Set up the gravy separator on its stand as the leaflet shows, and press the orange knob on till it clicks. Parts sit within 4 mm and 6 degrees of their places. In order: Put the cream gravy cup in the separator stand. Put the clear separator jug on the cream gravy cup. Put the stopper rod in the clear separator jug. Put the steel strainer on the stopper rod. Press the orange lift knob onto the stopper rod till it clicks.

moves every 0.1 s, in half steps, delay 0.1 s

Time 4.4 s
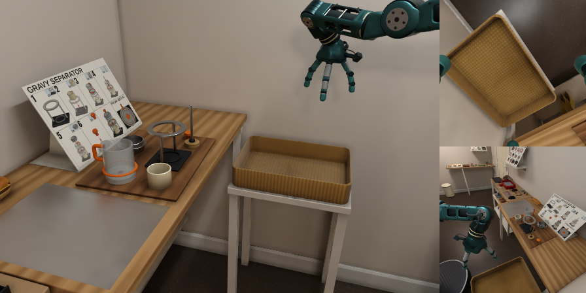C526 R585587539500600500401500487148t500416653i573542653m427542653e611525488

hold
R493506495500492500500
R482514485502480500500
R475520471502468500500
R475524457504456501500
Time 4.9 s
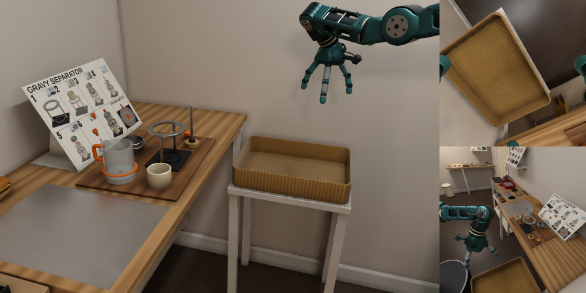C526 R583588538500600501402500480148t500416653i573542653m427542653e611529486

R484524444506450499500
R494522430506448499500
R503518415506448499500
R512516402508446501500
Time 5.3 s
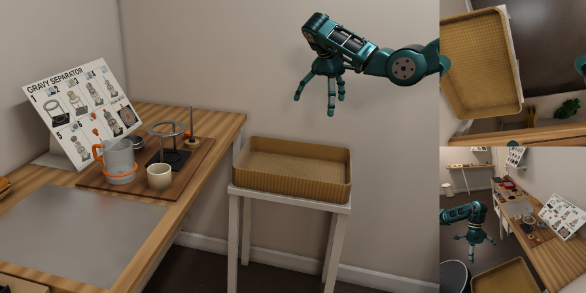C526 R579594524499600505418502443148t500416653i573542653m427542653e613551473

R515510393508448503500
R516506387508450503500
R515506385507450505500
R515504385507450507500
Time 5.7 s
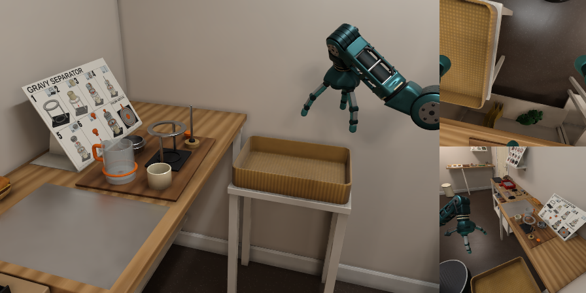C526 R582595501494599510446505416148t500416653i573542653m427542653e623571454

R513502384505450507500
R509502384505450507500
R507502383504450509500
R507500385503450509500
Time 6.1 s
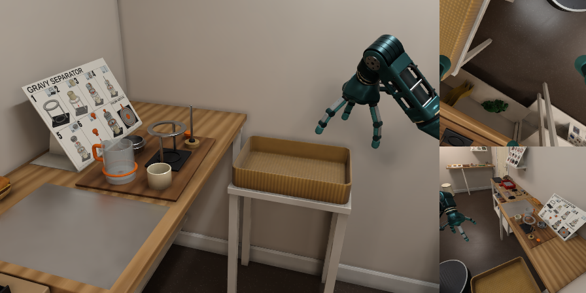C526 R584596475484598511481508402148t500416653i573542653m427542653e636582437

R507502392501452506500
R508504400501454504500
R508504412502460502500
R507504426502466502500
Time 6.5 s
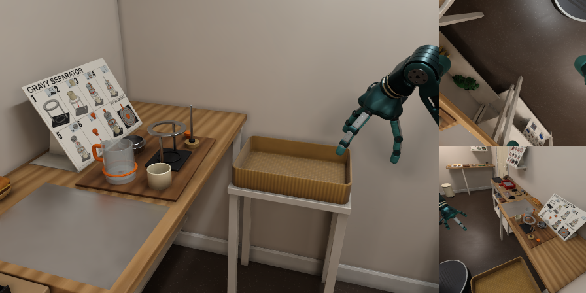C526 R585596452477597507516511402148t500416653i573542653m427542653e649586428

R508502445502472502500
R511500461502478502500
R508500477500488500500
hold
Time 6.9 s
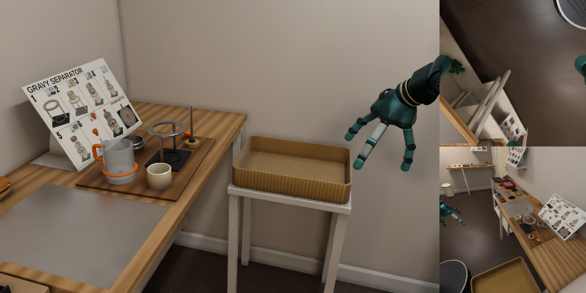C526 R587596441474597505534514407148t500416653i573542653m427542653e656587426

R498500500500498500500
hold
R500500500
B502500499
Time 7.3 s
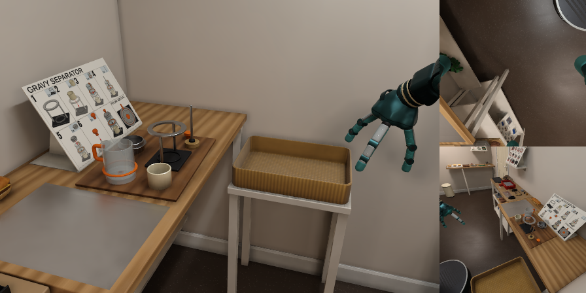C526 R587596441475597505535514407148t500416653i573542653m427542653e657588426

B507500497
B514500495
B521500492
B528500489
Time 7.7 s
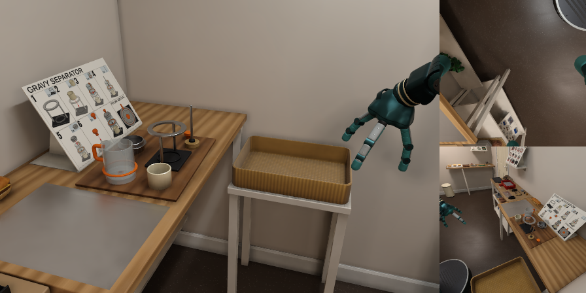C526 R584596441474597505534514407148t500416653i573542653m427542653e654588426

B535500487
B541499484
B547499482
B552499482
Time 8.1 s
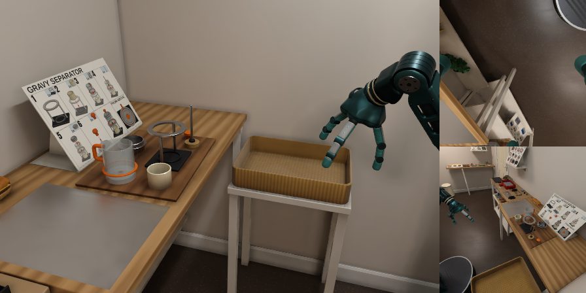C526 R568596444475597506530514406148t500416653i573542653m427542653e639588425

B556499480
B560499477
B564499476
B568498475
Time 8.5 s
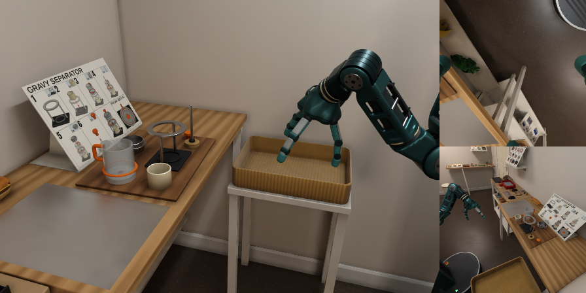C526 R548596448475597507525514404148t500416653i573542653m427542653e615588426

B570498474
B571498475
B572498475
B572498474
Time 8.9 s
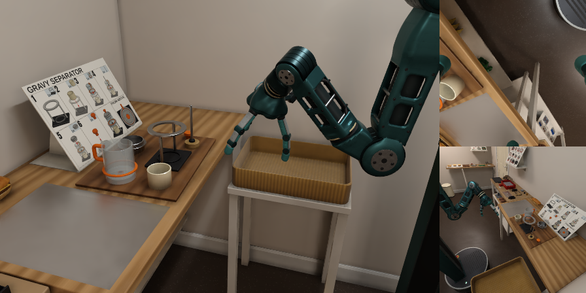C526 R515596457476597509516514402148t500416653i573542653m427542653e584588429

B571498474
B570498475
B568498476
B565499477
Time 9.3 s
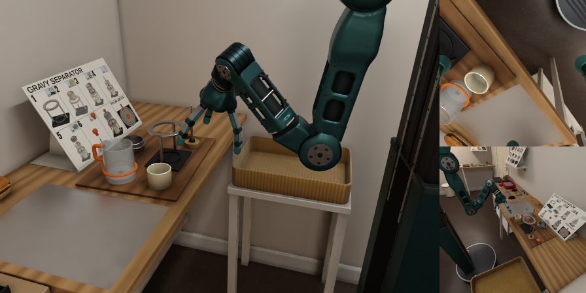C526 R491596467477597511509514401148t500416653i573542653m427542653e554588434

B562499478
B558499478
B554499479
B548499482
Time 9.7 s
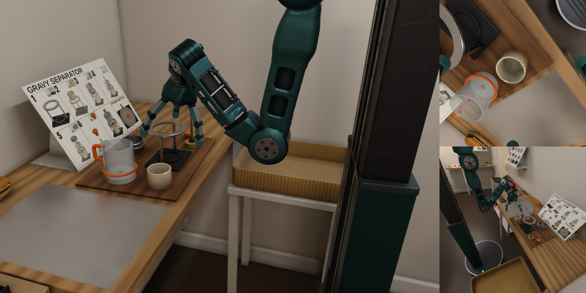C526 R464597479478597513501514401148t500416653i573542653m427542653e527588441

B543499484
B537499487
B531499490
B524500493
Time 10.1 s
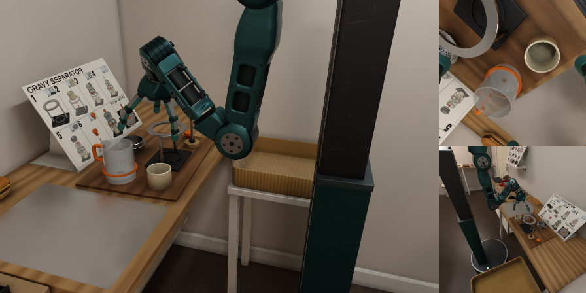C526 R448597488478597514497513401148t500416653i573542653m427542653e509588447

B517500495
B510500496
hold
hold
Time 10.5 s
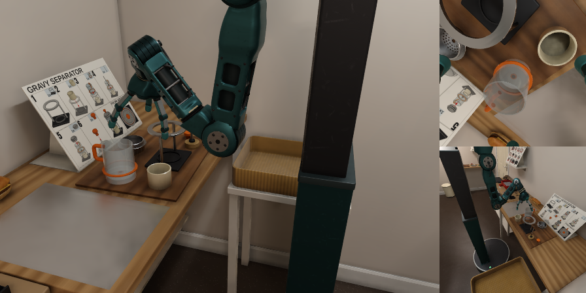C526 R443597491479597514496513401148t500416653i573542653m427542653e501588449

B500500500
Rt500509504i496497502m504497502
Rt500541511i480488508m520488508
Rt500574506i461477511m539477511
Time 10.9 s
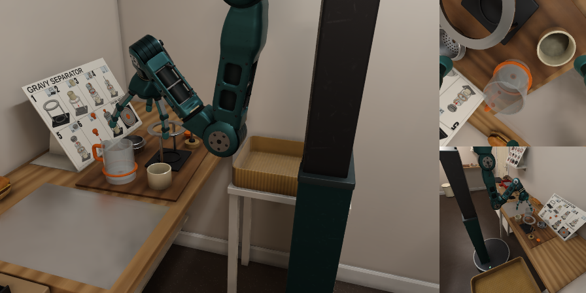C526 R443596490478597514495514401145t500421655i571541654m429541654e501588449

Rt500594486i450471506m550471506
Rt500578473i465480503m535480503
Rt500544477i482490500m518490500
Ri493496499m507496499
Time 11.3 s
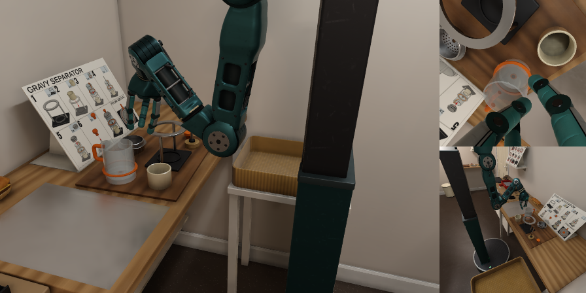C526 R443596491478597514495514401037t500524644i524514663m476514663e501588449

Rt500506495i492495498m508495498
hold
R507512497497500495500
R516530491494500491500t500501499
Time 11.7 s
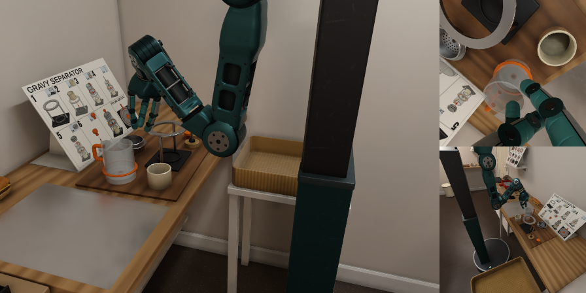C526 R443597491479597514496513401031t500534636i516509662m484509662e501588449

R525546486490500486500
R534558482489502482500
R534560482489502482500
R531556483489500484500
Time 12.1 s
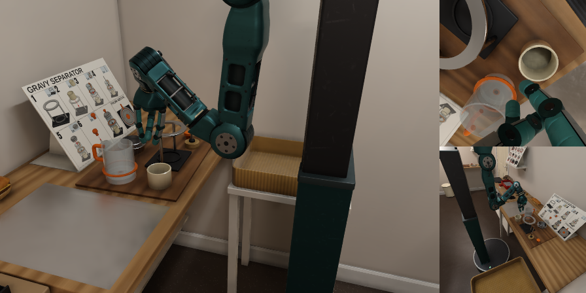C526 R449608487490599507496506400031t500535635i516509661m484509661e505588448

R525544486490500486500
R518534491494502489500
R509520496
R502508498498500498500
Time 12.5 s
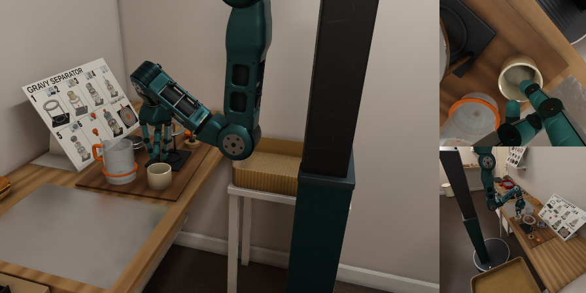C526 R454617484499600501495501400031t500535635i516509661m484509661e509588447

hold
hold
R500512500
R498526498
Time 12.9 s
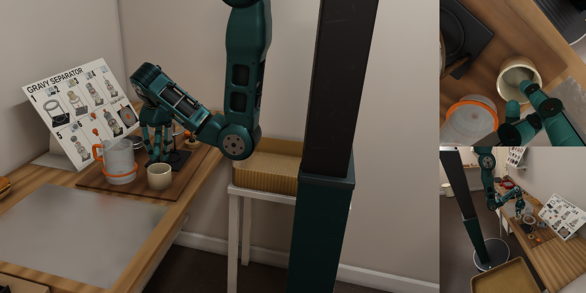C526 R454617484500600500496500400031t500535635i516509661m484509661e510588447

R498534498500500502500
R500534500
R500528502
R500520500
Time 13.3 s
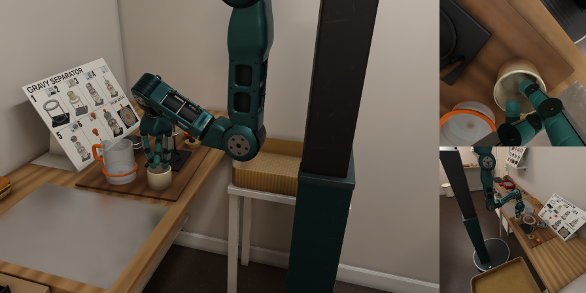C526 R454624484499600500496500400031t500535635i516509661m484509661e512588446

R500510500
hold
R500500500
hold
Ri504502500m496502500
hold
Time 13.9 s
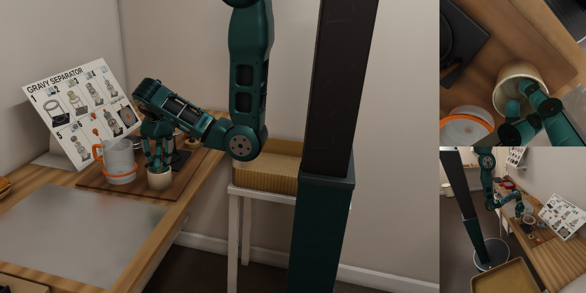C526 R454626484499600500496500400031t500535635i516509661m484509661e513588445

hold
Ri506504501m494504501
Ri510506502m490506502
Ri510506502m490506502
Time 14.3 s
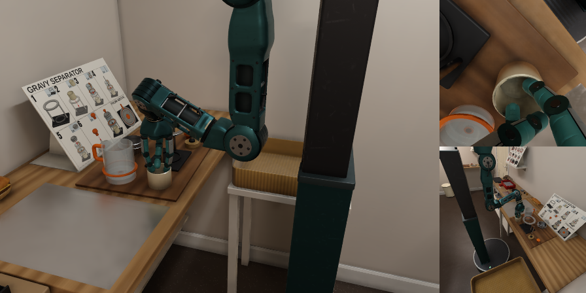C526 R454626484499600500496500400039t500535635i521512662m479512662e513588445

Ri510506502m490506501
hold
Ri510506501
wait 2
R500496500
R500484500e500482500
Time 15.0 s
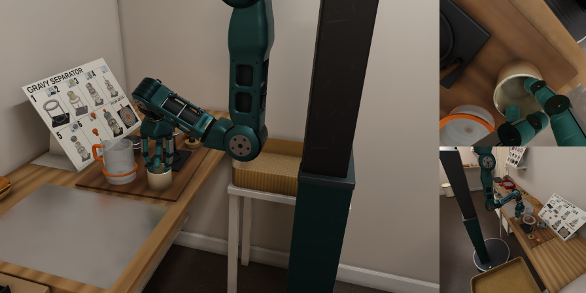C526 R454626484499600500496500400040t500535635i522513662m478513661e513588445

R500468500e500464500
R500454500e500456500
R500446498e496458501
R500450500e496460501
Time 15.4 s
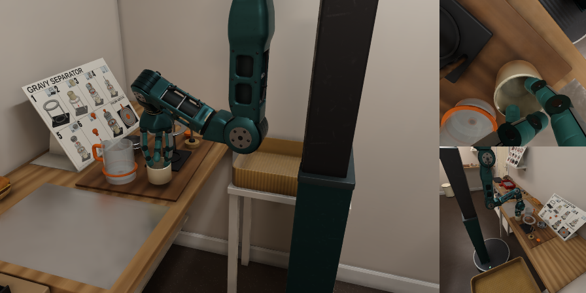C526 R454620484499600500496500400041t500535635i522513662m478513662e513582445

R500458500e498460500
R500466500e500460500
R500478500e504464499
hold
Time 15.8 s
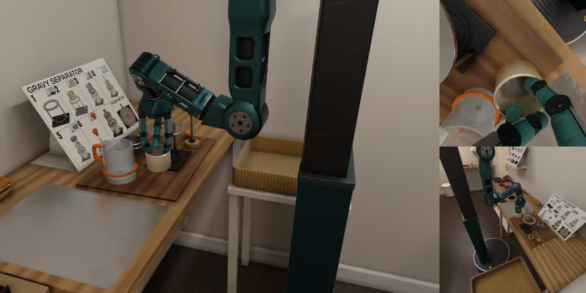C526 R454610484499600500496500400041t500535635i522513662m478513662e513573445

hold
hold
hold
hold
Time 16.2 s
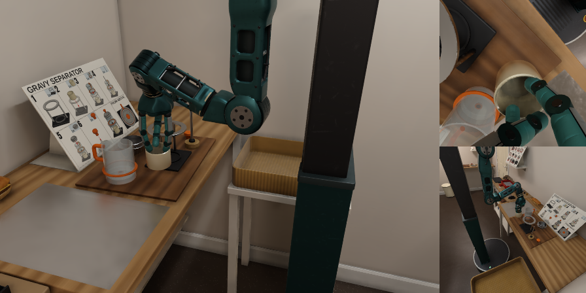C526 R454609484499600500496500400041t500535635i522513662m478513662e513571445

R498482512500504500500
R498462524500510500500
R502442535498516500500
R504430543498518500500
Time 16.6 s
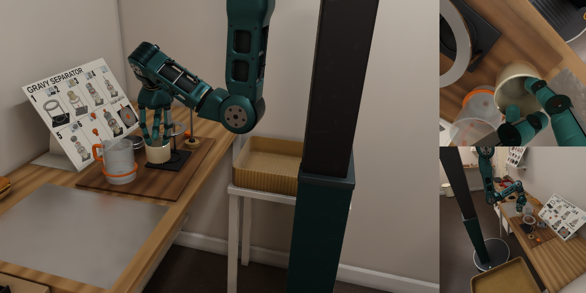C526 R454604487499600500491500400041t500535635i522513662m478513662e511571446

R505434560500520498500
R507448574500520498500
R507468587500520500500
R506488591500518500500
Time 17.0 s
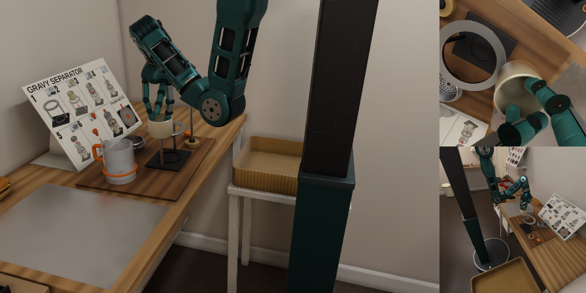C526 R456591501499600499476499403041t500535635i522513662m478513661e499570453

R505502582502516500500
R504506566502514500500
R504510547502510500500
R504512531502508500500
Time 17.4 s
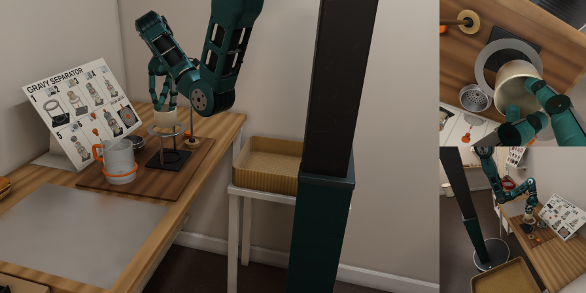C526 R457592518499600499465499406041t500535635i522513662m478513662e493568462

R503508515
hold
hold
R498518502498500500500
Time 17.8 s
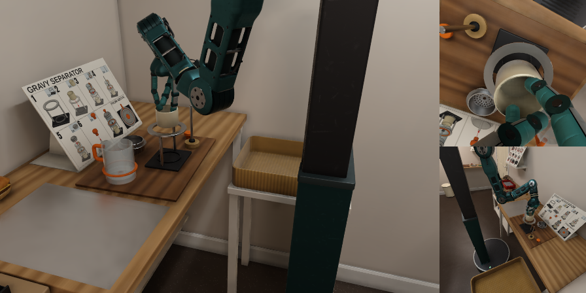C526 R458593521499600500462499407041t500535635i522513662m478513662e493567464

R495538503496500501500
R497554504496500501500
R500564502
R500570500
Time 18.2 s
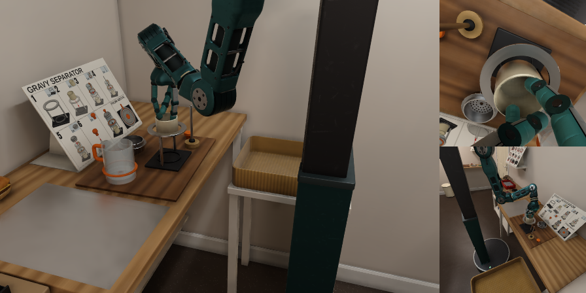C526 R457603522498600497462497407041t500535635i522513662m478513662e494568463

R500568498
R500564498
R500556500
R500542500
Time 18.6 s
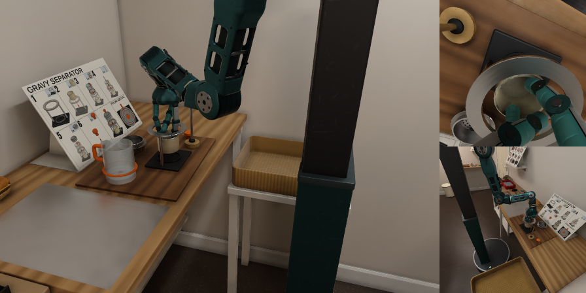C526 R457617521498600497462497407041t500535635i522513662m478513662e497569460

R500528500
R500518500
R500512500
R500506500
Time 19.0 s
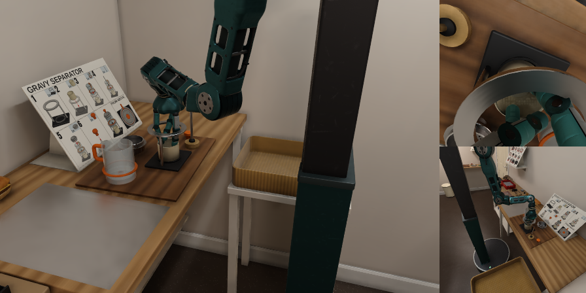C526 R457623521498600497462497407041t500535635i522513662m478513661e497569460

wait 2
R500504500i494497500m505497500
Ri493496500m506497500
Rm506496500
R500498500i494497499m506497500
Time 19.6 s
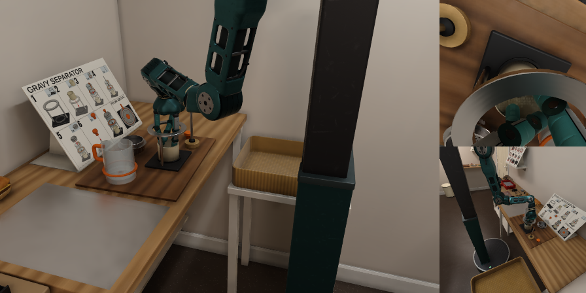C526 R457624521498600497462497407038t500535635i520512663m480512662e497569460

R500488498i498499499m503498500
R500476498m502499500
R500460500m498501500
R500446502m497502500
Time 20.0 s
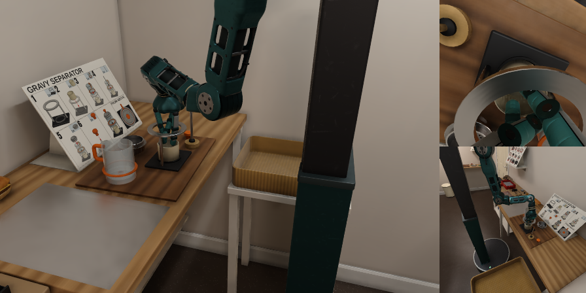C526 R457622521498600497462497407029t500535635i515508661m485508662e497569459

R500440500
R500440500m497502501
R500450500m497502501
R500462500m496502501
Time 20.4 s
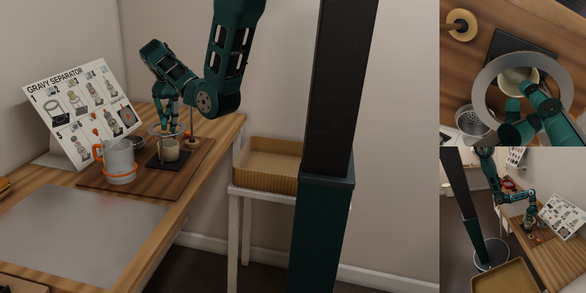C526 R457609521498600498462497407029t500535635i515509661m487507661e496568461

R500480500m497502501
R500494500m497502500
hold
hold
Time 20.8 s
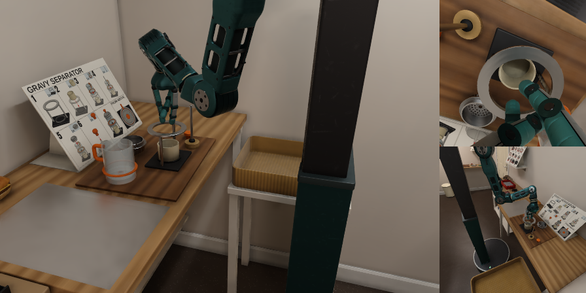C526 R457604521498600497462497407031t500535635i515509661m484509662e495568462

Rt500495505i503502501m493504501
Rt500469520i518510502m478513502
Rt500437527i538522499m464521500
Rt500411517i549528492m449530492
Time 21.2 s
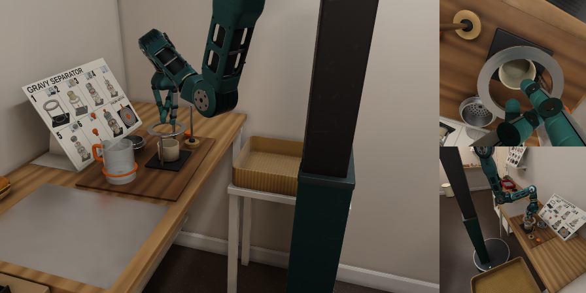C526 R457604521498600497462497407030t500526643i520512662m483510662e495568462

Rt500414499i542524489m460523491
Rm470517489
Rt500472491
hold
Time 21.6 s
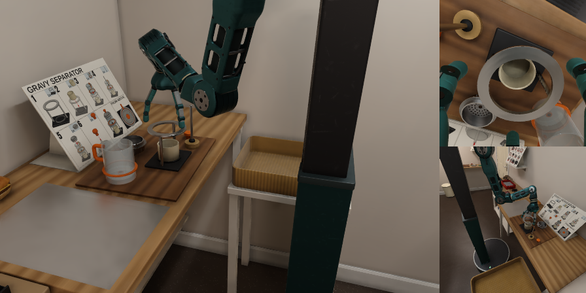C526 R457604521498600497462497407136t500425657i569540655m436537657e495568462

hold
R484498489500494500500t500505499i495497500m503498499
R466498476502486498500t500511500i490494500m509495499
R451496459502478498500t500513500i490494500m509495499
